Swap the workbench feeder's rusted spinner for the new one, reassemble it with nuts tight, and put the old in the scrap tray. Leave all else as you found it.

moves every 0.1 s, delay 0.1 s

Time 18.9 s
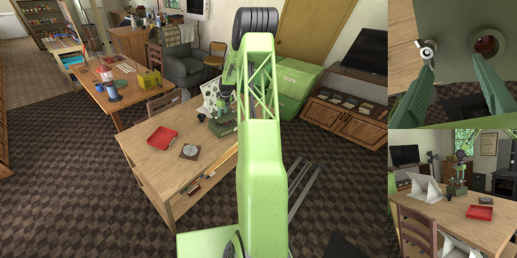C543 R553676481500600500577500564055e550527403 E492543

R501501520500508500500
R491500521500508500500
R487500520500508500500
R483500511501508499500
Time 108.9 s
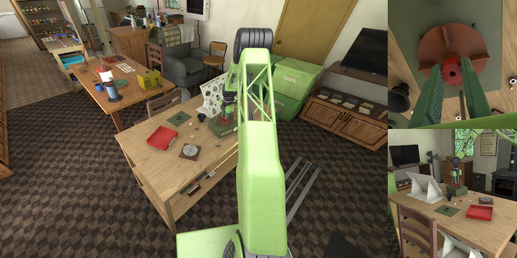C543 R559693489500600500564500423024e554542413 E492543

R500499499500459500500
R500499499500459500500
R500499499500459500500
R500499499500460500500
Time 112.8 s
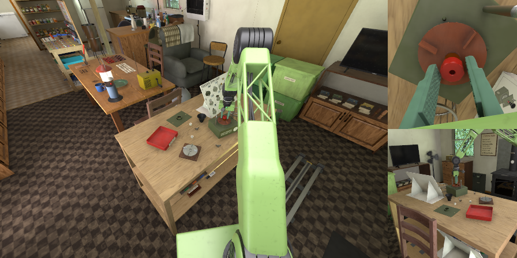C543 R559692489500600500403500524036e554542413 E492543

R500500500500532500500
R500500500500539500500
R500500500500540500500
R500500500500539500500
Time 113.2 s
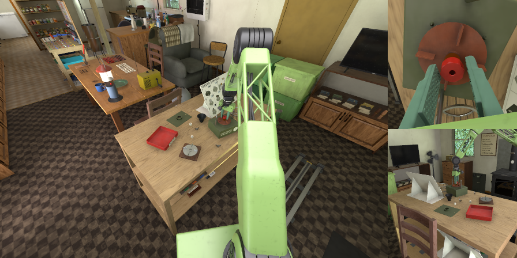C543 R559692489500600500426500567036e554542413 E492543

R500500500500539500500
R500500500500539500500
R500500500500539500500
R500500500500539500500
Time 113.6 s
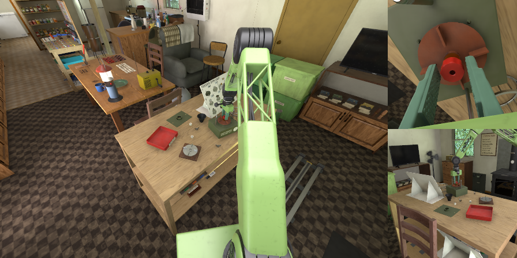C543 R559692489500600500477500597036e554542413 E492543

R500500500500540500500
R500500500500540500500
R500500500500539500500
R500500500500539500500
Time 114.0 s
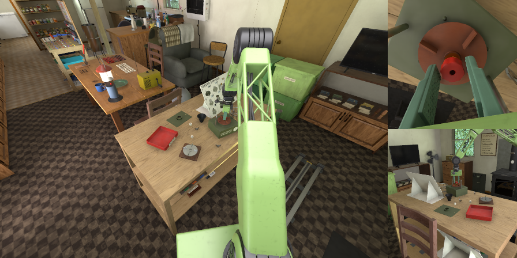C543 R559692489500600500537500593036e554542413 E492543

R500500500500539500500
R500500500500539500500
R500500500500539500500
R500500500500539500500
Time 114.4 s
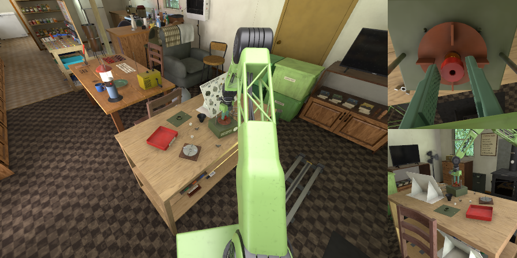C543 R559692489500600500583500556036e554542413 E492543

R500500500500540500500
R500500500500540500500
R500500500500539500500
R500500500500539501500
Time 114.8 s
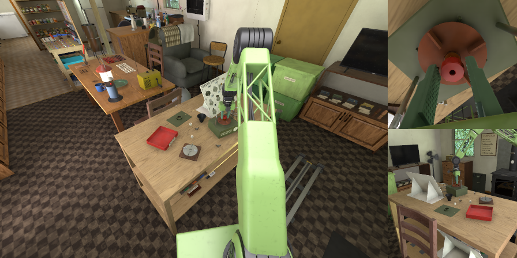C543 R559692489500600500600500498036e554542413 E492543

R500500500500539501500
R500500500500539500500
R500500500500539500500
R500500500500539500500
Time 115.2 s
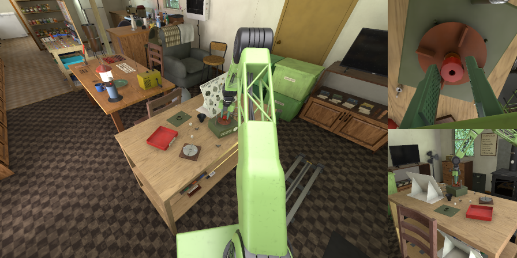C543 R559692489500600500581500442036e554542413 E492543

R500500500500539500500
R499500500500539500500
R500500500500540500500
R501500500500540500500
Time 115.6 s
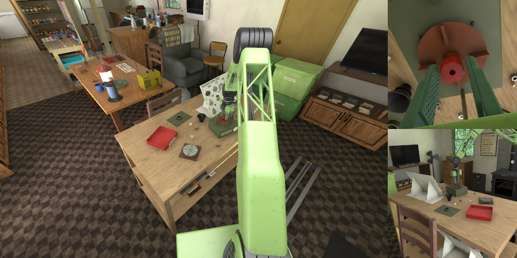C543 R559692489500600500534500406036e554542413 E492543

R500500500500539500500
R500500500500537500500
R500500500500524500500
R500500500500509500500
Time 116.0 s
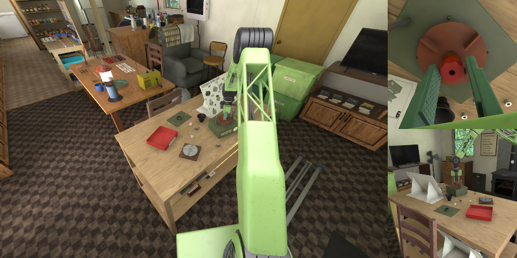C543 R559692489500600500478500402036e554542413 E492543

hold
R500500500500499500479
hold
R500500500500500500500
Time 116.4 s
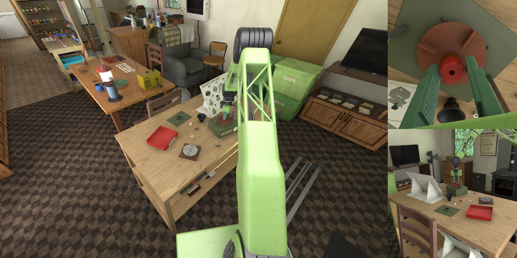C543 R559692489500600500475500403031e554542413 E492543

hold
hold
hold
R500499500500498500500
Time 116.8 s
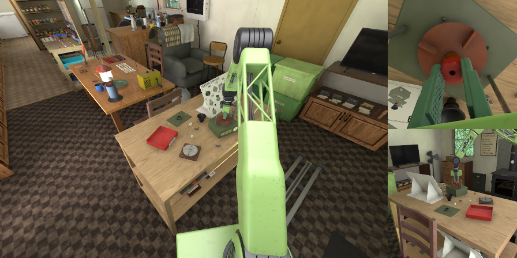C543 R559692489500600500475500403024e554542413 E492543

R500499500500485500500
R500499500500469500500
R500499500500461500500
R500499500500460500500
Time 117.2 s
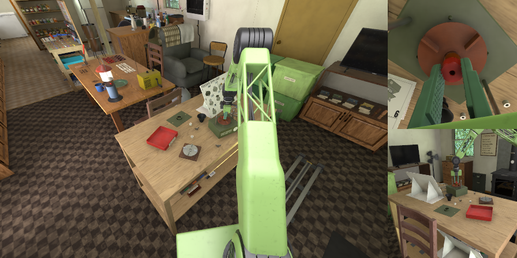C543 R559692489500600500507500400024e554542413 E492543

R500499500500460500500
R500499500500460500500
R500499500500460500500
R500499500500460500500
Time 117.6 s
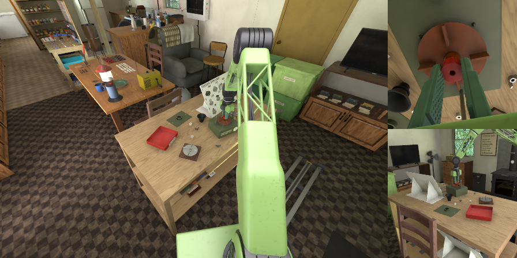C543 R559692489500600500563500422024e554542413 E492543

R500499500500460500500
R500499500500460500500
R500499500500459500500
R500499500500459500500
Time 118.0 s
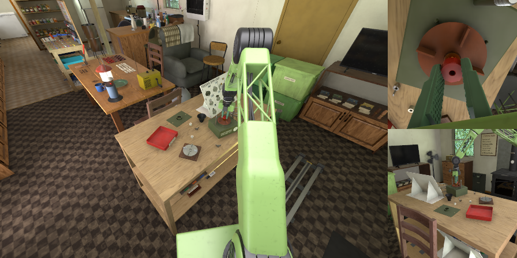C543 R559692489500600500596500473024e554542413 E492543

R500499500500460500500
R500499500500460500500
R500499500500460500500
R500499500500460500500
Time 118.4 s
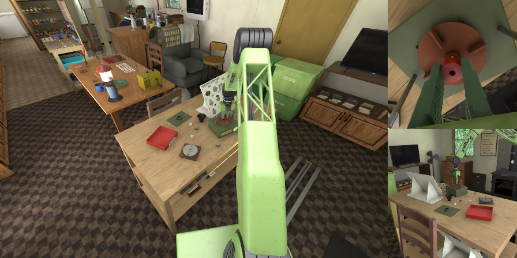C543 R559692489500600500594500535024e554542413 E492543

R500499500500460500500
R500499500500460500500
R500499500500460500500
R500499500500460500500
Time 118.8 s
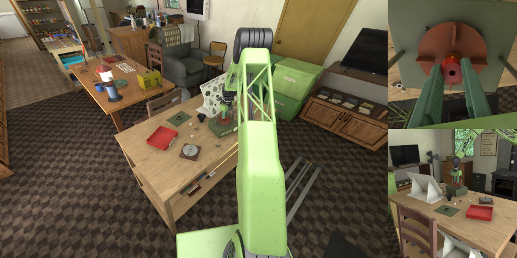C543 R559692489500600500556500583024e554542413 E492543

R500499500500460500500
R499499500500460500500
R499499500500460500500
R500499500500460500500
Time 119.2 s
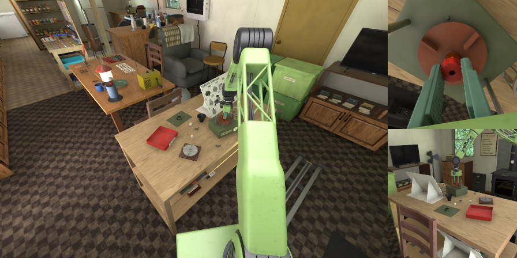C543 R559692489500600500498500600024e554542413 E492543

R500499500500460500500
R500500500500462500500
R500497500500475500500
R500494499
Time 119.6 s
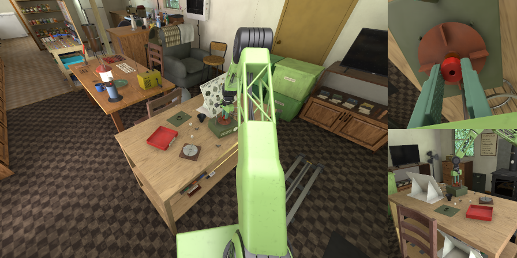C543 R559692489500600500444500583024e554541413 E492543

R500492499
R500493500500500501500
R500496500
R500499500500500500500
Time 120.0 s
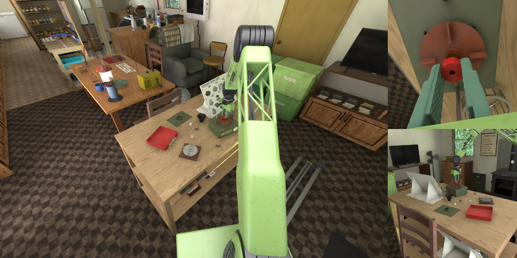C543 R559689489500600500441500581024e554539411 E492543

hold
hold
hold
hold
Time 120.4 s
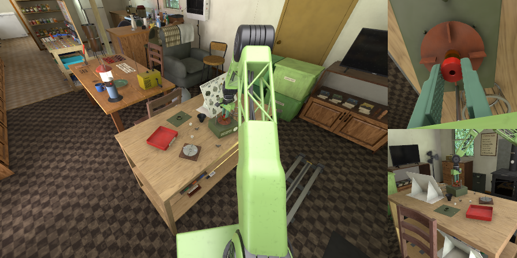C543 R559689489500600500441500581024e554539412 E492543

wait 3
R495496502500503500500
R487493505500507500500
R473496508500517500500
R462502508500527500500
